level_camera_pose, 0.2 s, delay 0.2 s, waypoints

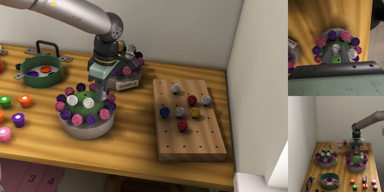R -103 613 770, -13 99 -3, -30 -7 -95, 24. Camera 736, 3 62 78, 100 -4 0
R474653443487599497470493405024

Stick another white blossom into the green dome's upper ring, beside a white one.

R474653443487599496470492405042
